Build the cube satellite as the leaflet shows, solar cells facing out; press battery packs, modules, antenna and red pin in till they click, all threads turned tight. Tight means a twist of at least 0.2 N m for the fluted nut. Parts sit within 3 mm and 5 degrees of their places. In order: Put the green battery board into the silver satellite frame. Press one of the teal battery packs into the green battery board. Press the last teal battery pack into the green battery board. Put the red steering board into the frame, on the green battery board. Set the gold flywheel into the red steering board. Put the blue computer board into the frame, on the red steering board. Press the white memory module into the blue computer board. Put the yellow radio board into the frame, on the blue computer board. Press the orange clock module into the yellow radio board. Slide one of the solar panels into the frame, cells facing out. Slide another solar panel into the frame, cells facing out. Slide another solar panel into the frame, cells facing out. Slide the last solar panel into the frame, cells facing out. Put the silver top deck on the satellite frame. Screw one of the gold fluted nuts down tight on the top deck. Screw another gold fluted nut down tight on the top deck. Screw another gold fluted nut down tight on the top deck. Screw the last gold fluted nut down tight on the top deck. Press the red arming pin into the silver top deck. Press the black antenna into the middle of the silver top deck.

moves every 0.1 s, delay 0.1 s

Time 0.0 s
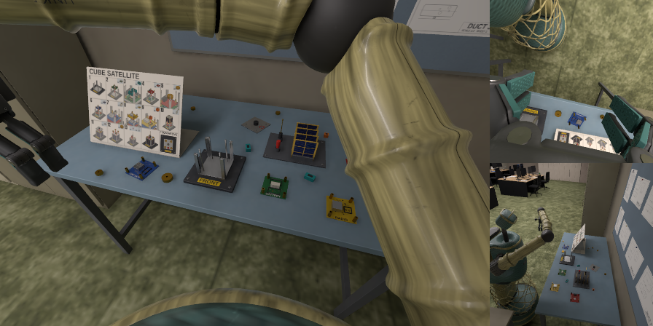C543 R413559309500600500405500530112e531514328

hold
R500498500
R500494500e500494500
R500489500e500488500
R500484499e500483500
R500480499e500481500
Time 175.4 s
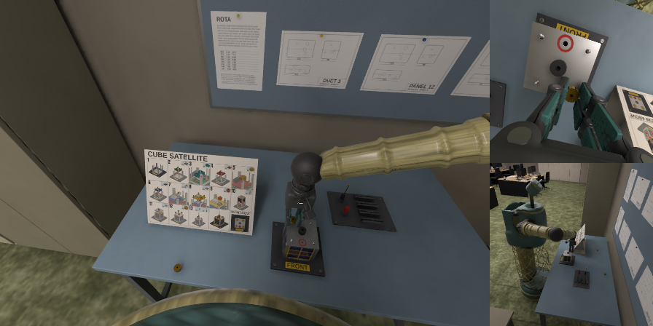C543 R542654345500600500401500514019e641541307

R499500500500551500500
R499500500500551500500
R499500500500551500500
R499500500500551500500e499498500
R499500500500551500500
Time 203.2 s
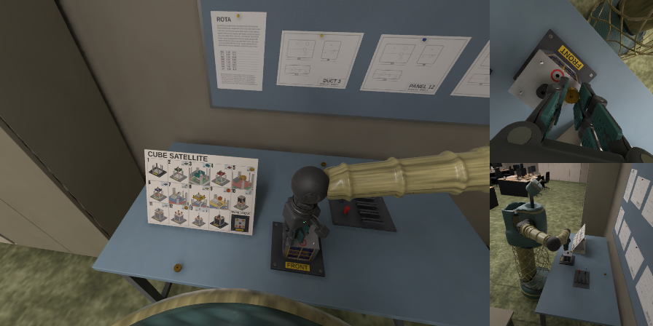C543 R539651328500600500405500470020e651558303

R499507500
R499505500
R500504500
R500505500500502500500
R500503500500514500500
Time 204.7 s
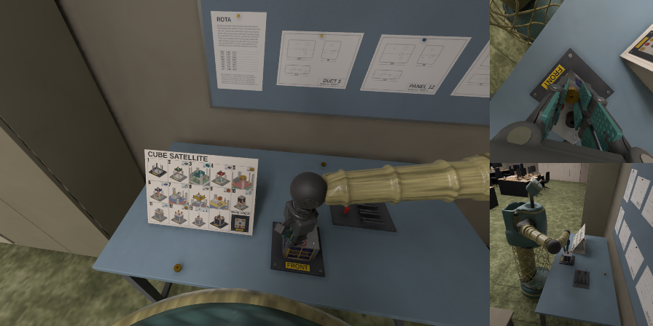C543 R539655328500600500478500598020e652564304

R500500500500550500500e502508499
R500500500499551500500
R500500500500551500500
R500500500500551500500e502504499
R500500500500552500500
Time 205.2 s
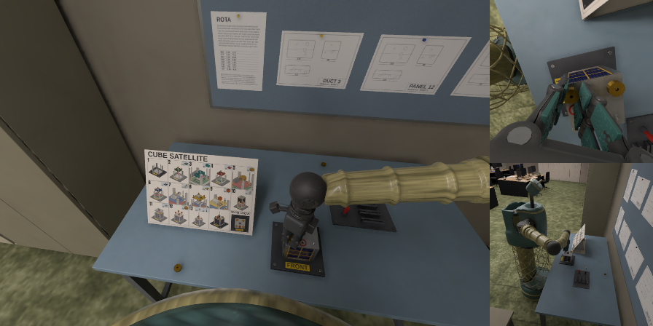C543 R539655328500600500569500573020e652567304

R500500500500551500500e502506499
R500500500500551500500
R500500500500551500500e501508499
R500500500500551500500
R500499500500551500500e501507499
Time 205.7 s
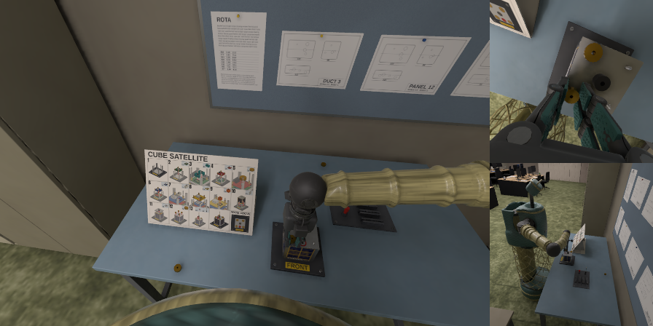C543 R539655328500600500599500483020e653571303

R500499500500551500500
R500499500500550500500e501506499
R500499500500543500500
R500499500500534500500
R500499500500520500500
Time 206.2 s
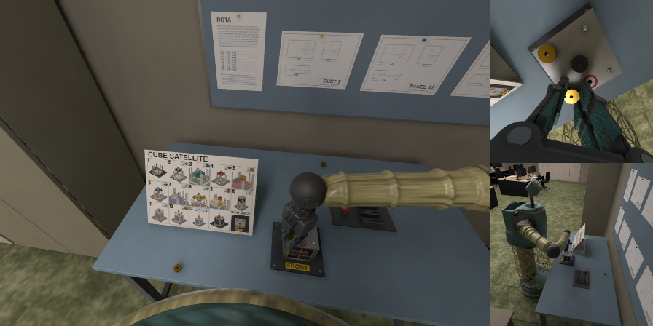C543 R539655328500600500549500413020e654574303

hold
hold
R500499500500486500510e499502500
R500498500500471500507
R500498500500460500500
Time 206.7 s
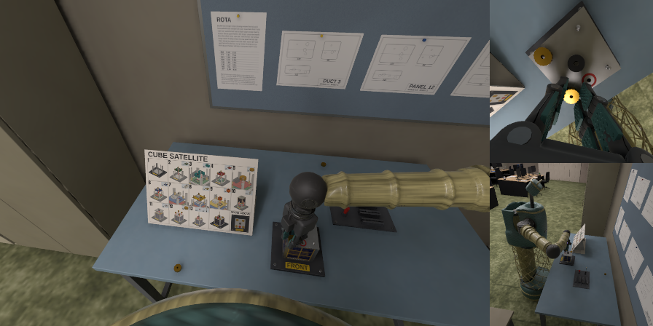C543 R539655328500600500546500411022e654575303

R499499500500452500500e499494501
R499501500500450500500
R500500500500449500500e498496501
R500499500500449500500
R499500500500450500500
